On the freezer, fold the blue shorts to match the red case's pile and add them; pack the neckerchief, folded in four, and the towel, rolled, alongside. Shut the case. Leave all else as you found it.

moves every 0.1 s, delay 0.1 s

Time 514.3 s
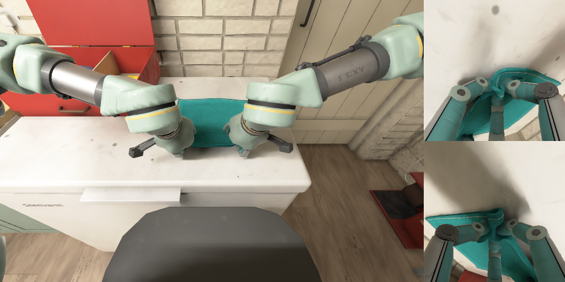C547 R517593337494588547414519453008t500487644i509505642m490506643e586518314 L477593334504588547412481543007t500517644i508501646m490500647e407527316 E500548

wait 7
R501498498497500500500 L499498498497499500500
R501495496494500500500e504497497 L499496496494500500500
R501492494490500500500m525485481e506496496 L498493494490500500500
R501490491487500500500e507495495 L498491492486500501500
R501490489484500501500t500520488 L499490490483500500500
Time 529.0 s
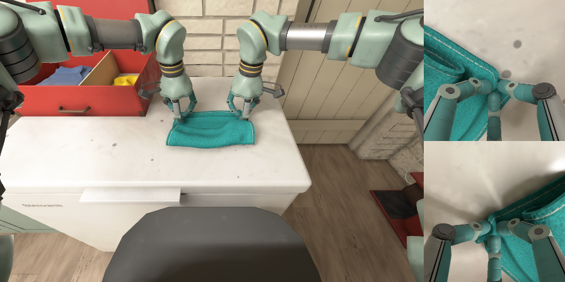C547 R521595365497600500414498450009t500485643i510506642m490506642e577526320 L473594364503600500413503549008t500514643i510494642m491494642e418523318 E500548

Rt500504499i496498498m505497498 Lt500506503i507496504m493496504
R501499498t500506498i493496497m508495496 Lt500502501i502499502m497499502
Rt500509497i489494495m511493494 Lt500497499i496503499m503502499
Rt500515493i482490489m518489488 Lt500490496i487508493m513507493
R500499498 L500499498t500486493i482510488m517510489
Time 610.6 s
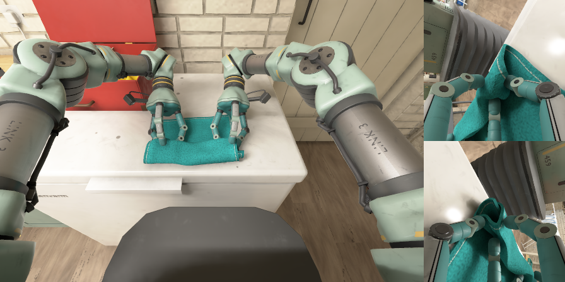C547 R510590333491546412418446481032t500476647i521512647m479512647e548540326 L467590331512546412417553517031t500523647i521488647m479488647e428538324 E500548

Rt500501499
Lt500497499i496502499m504502499
Li499500500m500500501
Lt500501501i501500501
Li501499501m499499501
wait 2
R501499497504500499500 L500498498505500501500m499500500
R501498498508499498500 L500497499510500502500t500501500i501500500m498499500
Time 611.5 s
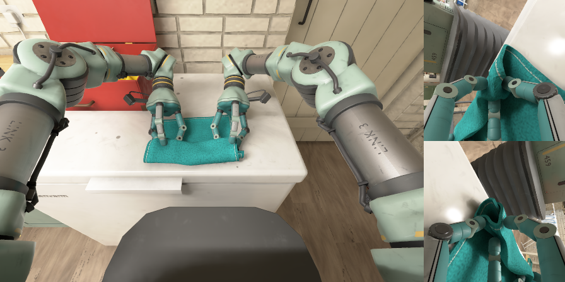C547 R510590333491546412418446480030t500477646i520511647m480512647e548540326 L467590331512546412417553517022t500520646i516490646m484491646e428538324 E500548

R501497499512499498500 L500495500514500502500t500502501i502499501
R500497499513500498500 L501495500516500502500i503499501m498499501
R500497500514501499500 L501495501517499501500
R500498501515501499500t500499500i500501500m499500500 L501496502518499501500t500501500i502499500m498499501
R500498502515501500500 L501497502518499500500m499499500
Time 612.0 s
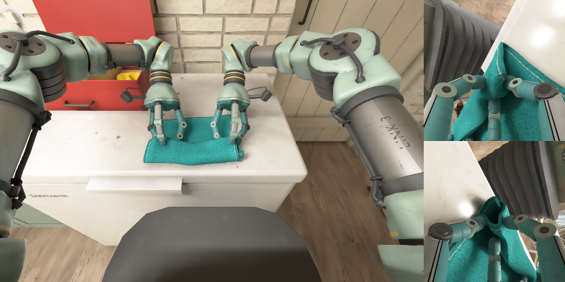C547 R510589334493560420417452472030t500477646i520511647m480512647e553535325 L467589332511563423415546526027t500522647i519489647m481489647e422534322 E500548

R500498502515501500500t500498500i501501500m498501500 L501497503517499500500t500502500i502499500m498499500
R500497503516501500500 L501497503517499501500
R500498504516500499500t500497500i503501500m498502500 L501497504517499501500t500503500i502498500m497498500
R500498505517500499500 L501498505517499502500i502499500
R500498505517500498500t500497500i503501500m498501500 L500498505517500502500t500503500i502499500m497498500
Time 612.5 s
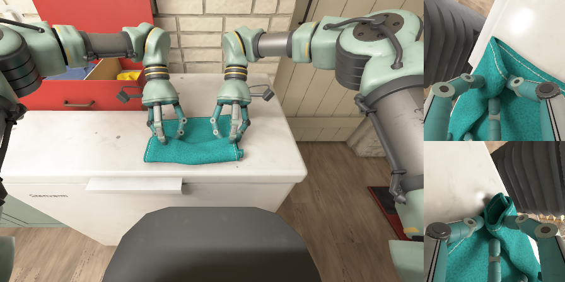C547 R510590336493576436416460463035t500474646i522513647m478513647e560528323 L467589335511580441414537536033t500524647i521488647m479488647e414530318 E500548

R501498505516500498500i502501500m498501500 L500499505516500503500i502499500
R500499505515500498500t500498500i502501500m498501500 L500499505515500503500t500503500i502499500m498499500
R501500504513500499500 L501499504513500502500
R501500504512500499500t500499500i501501500m498501500 L501499504512500502500i502499500m498499500
R501500503511500499500t500499500i501501500 L501500503511500501500
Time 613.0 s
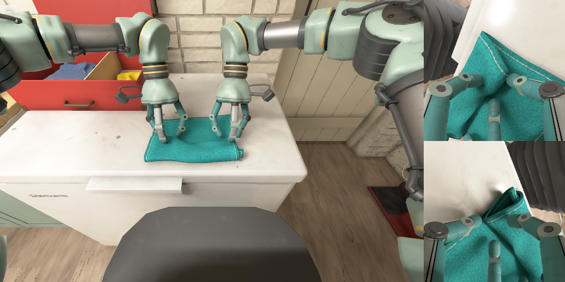C547 R510590339495588453415471455041t500471646i525514647m475514647e565523321 L467589338507591460413526543040t500528647i524486647m476486647e410526316 E500548

R500499503511500499500t500499500i501501500 L500500503511500501500t500501500
R500499502510501499500 L500500502510500501500
R500500502510501500500e504492496 L500500502510500501500e497495497
R500500501510500500500 L501500502509499501500
R501500501509500500500 L501500501509499501500
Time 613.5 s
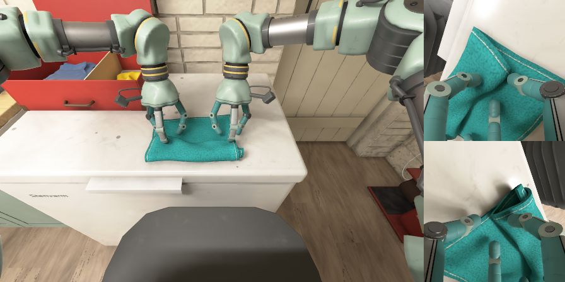C547 R510591341495594467415479452044t500470646i526515647m474515647e568519320 L467590340506596474413518546042t500529647i525485647m475485647e407524314 E500548

L500500500
R500500500503500500500 L500499500504500500500
hold
R500499499
hold
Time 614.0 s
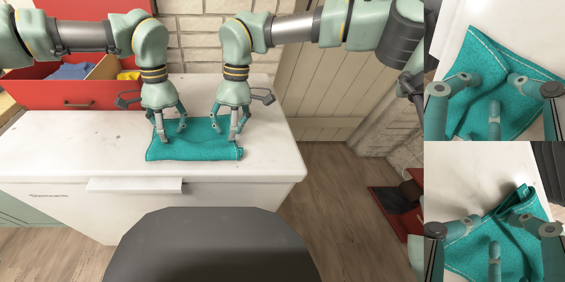C547 R510591342496596473415482450044t500470646i526515647m474515647e569517318 L467590340506598480413514546043t500529647i526485647m475485647e405523313 E500548

hold
Li500500499
hold
R500499501 L500499500
R500498502
hold
L501499500
R501499499
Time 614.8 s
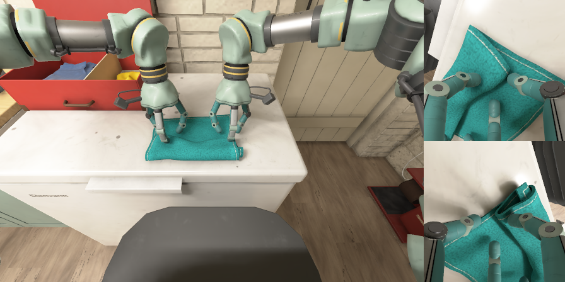C547 R510591343495596473415482450044t500470646i526515647m474515647e569517319 L467590341506598480413514546043t500529647i526485646m475485647e405523313 E500548

hold
hold
R500497499501500500500t500499500i501500500 L500497499t500501500i500499501m499499500
R500494498502500500500 L500494498
R500489498503500500500 L500490498i501499501
R501487498504500500500t500499500i501501500m499501500 L501487498t500502500i501499500m499499500
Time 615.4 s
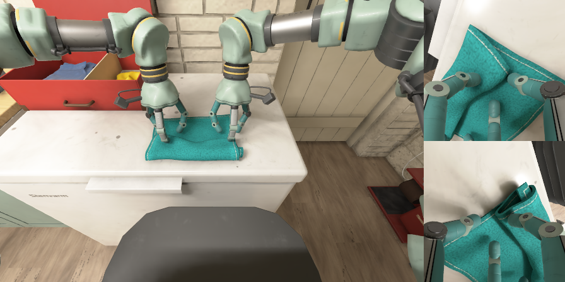C547 R510590342496596474415483450044t500470646i526515647m474515647e569516318 L467590341506598480413514546044t500530647i526484647m474485647e406522313 E500548

R501485498505500500500 L501485498i501500500
R501485498506500501500t500498500i502501500m498501500 L501485498502500500500t500502500i502499500m498499500
R500485497508501501500i501501500 L501485498504500500500
R500485495509501501500t500497500i502501500m497501500 L501485496507500499500t500502500i502499500m497499500
R500485492509500501500t500498500 L502485494509500499500
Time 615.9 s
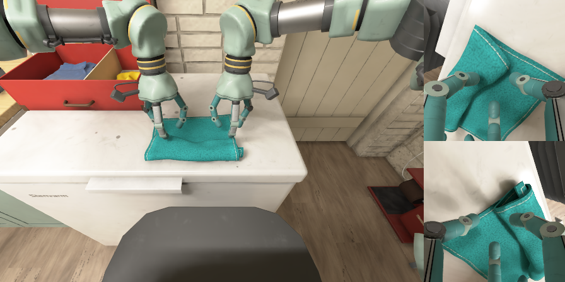C547 R510585342495598481415486449048t500468646i528516647m473516647e571512316 L467584341506598482413513547048t500532647i528484647m472484647e405519312 E500548

R500485491509500501500t500498500i502501500m498501500 L503486492510500499500t500503500i502499500m498499500
R500486489510500501500 L503486491510500500500
R499487487510500501500t500498500i502501499m498501499 L504487490510499500500t500503500i502499500m498499500
R499487486510500501500 L505488488509499500500
R499487484509501501500t500497500i502501500m498502500 L505488487509499500500i502499500m498499500
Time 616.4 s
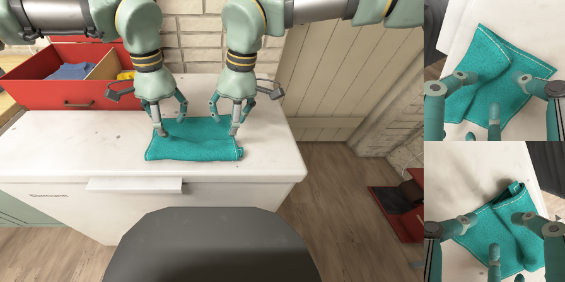C547 R510580340494600495415492448053t500465646i530517647m470517647e575506312 L468579339506600495413508548054t500535647i530482647m470483647e402516308 E500548

R500489484509501500500t500498500 L506489486509500500500t500501499
R500490484508500500500i502501500m498501500 L505490486509500500500t500501499i502499499
R500492486507500500500 L505492488507500499500m499499500
R500493488505500500500 L504494490505500499500t500501500
R500496492503500500500 L503496494503500500500
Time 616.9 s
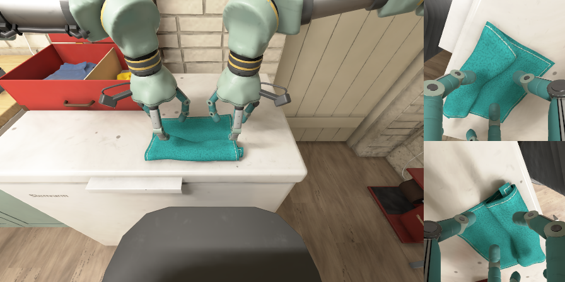C547 R509575334493599507415498448059t500462646i532519646m468519646e578501308 L470575334506599508412502548059t500537646i532481646m468482647e400512306 E500548

hold
L501499498
hold
hold
hold
R499500497501500500500 L499500497501500500500
